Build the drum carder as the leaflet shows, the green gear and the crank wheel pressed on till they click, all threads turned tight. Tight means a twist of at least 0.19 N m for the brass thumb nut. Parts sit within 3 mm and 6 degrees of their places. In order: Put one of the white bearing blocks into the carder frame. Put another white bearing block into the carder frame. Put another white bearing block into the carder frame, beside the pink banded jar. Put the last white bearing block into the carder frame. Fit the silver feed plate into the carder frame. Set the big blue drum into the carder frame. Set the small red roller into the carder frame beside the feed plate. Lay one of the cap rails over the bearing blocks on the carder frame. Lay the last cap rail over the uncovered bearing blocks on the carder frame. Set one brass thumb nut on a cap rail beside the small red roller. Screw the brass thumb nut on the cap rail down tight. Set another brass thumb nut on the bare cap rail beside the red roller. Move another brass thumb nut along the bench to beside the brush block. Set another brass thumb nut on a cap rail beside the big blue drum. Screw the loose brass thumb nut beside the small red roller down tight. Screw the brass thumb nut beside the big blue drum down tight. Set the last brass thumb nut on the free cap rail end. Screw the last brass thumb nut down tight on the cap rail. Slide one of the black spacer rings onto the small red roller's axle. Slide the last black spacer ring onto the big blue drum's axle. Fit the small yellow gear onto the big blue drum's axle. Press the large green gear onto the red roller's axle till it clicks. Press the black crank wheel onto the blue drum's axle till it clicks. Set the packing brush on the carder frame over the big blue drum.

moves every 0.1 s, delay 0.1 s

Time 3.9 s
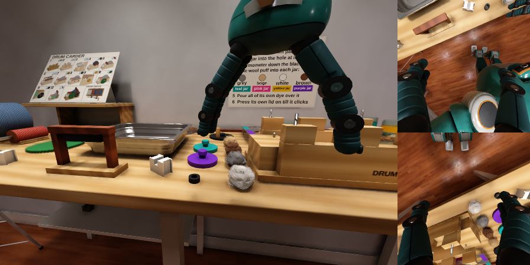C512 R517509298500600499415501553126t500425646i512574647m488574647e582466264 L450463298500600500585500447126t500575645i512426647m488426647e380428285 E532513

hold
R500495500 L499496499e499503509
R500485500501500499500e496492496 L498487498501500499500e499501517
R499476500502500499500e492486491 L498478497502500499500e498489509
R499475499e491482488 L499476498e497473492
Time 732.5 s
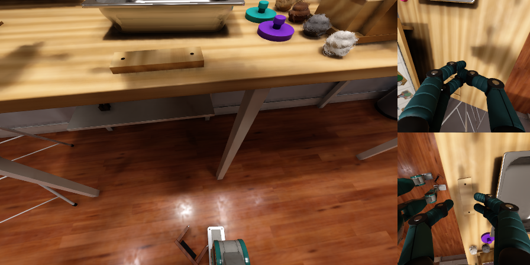C557 R463507317500600504497496600038t500472645i512527647m488527647e537450301 L406495332492593535514536408000t500497637i512496647m488510643e372435248 E494557

B431500499
B431500499
B433500499
B436500499
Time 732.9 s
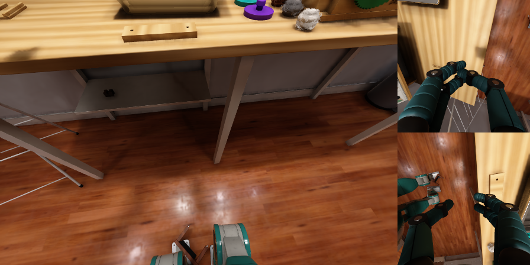C557 R463507317500600504497496600038t500472645i512527647m488527647e537450298 L406495332492593535514536408000t500497637i512496647m488510643e373435244 E494557

B441500499
B447500499
B453500500
B461500500
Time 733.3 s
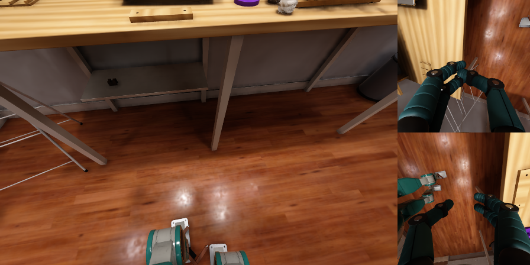C557 R463507317500600504497496600038t500472645i512527647m488527647e537450299 L406495332492593535514536408000t500497637i512496647m488510643e373435245 E494557

B470500500
B480500500
B489500500
hold
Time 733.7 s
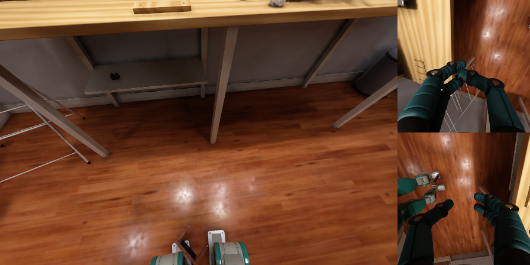C557 R463507317500600504497496600038t500472645i512527647m488527647e537450301 L406495332492593535514536408000t500497637i512496647m488510643e372435248 E494557

hold
hold
hold
hold
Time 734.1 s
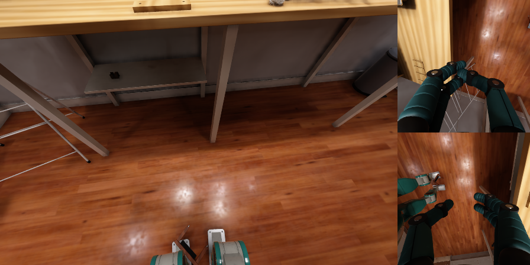C557 R463507317500600504497496600038t500472645i512527647m488527647e537450301 L406495332492593535514536408000t500497637i512496647m488510643e372435247 E494557

hold
hold
hold
R521504499500504500500 L501508490498494498500t500509504i500497501m500484507
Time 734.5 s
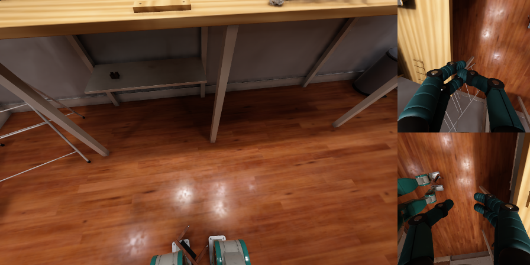C557 R463507317500600504497496600038t500472645i512527647m488527647e537450301 L406495332492593535514536408000t500497637i512496647m488510643e372435248 E494557

R543507498500509500500 L502517480495487496500t500519505i500487502m500474508
R553509498499511500500 L503521476494484496500t500530505i500477501m500469507
R552509497499511500500 L503520477494485496500t500533505i500474501m500461508
R551509497499511500500 L501520477494485496500i500483499
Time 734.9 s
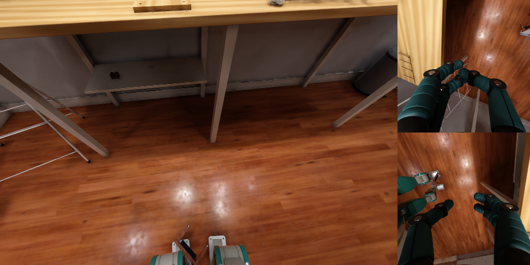C557 R480510316500600504509496600038t500472645i512527647m488527647e557452304 L407502324491596527532529410000t500505637i512483649m488511640e371437246 E494557

R551509497499511500500 L501520477494485496500t500518503m500469505
R552509498499511500500 L502521476494484496500t500505502m500488500
R552509498499511500500 L502521476494484495500i500500499m500496498
R550509497499511500500 L502520477494485495500
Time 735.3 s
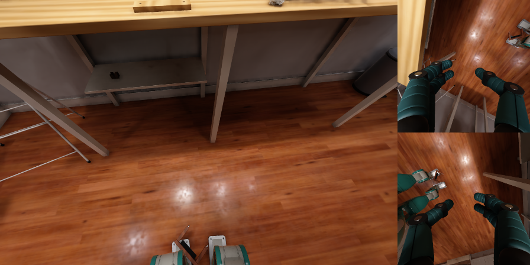C557 R503514315500600503525497597038t500472645i512527647m488527647e580454301 L408511313492598517554519418042t500530643i512470648m488471649e369439243 E494557

R550509497499510500500 L501520477494485496500t500499501
R551509498499510499500 L501520477494485496500m500500499
R551509498499511499500 L502520477494485495500t500499501
R550509497499511500500 L502520477494485495500
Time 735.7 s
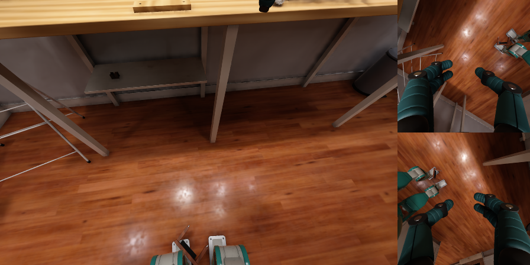C557 R525517314500600502540498592038t500472645i512527647m488527647e599455293 L409519303496600507572508431041t500530644i512471647m488471648e367441241 E494557

R550509497499511500500e540496471 L502519478494486496500t500500501e498502495
R551509498499511500500e538494469 L501512486496491498500
R551509498499510500500 Lm500500499
R551510497499510500500 Li500501500
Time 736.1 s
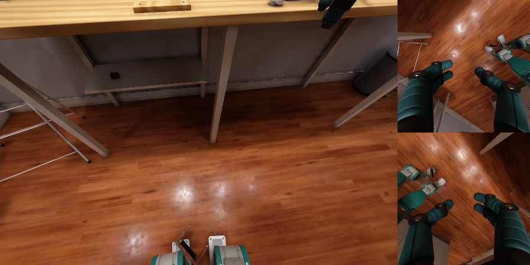C557 R549522313500600500556500583038t500472645i512527647m488527647e616453280 L409526295500600500583500444041t500530645i512471647m488472647e367442240 E494557

R550507498500511500500 Li500501499
R551508498500511500500
R547508498500510500500
R530505499500506500500
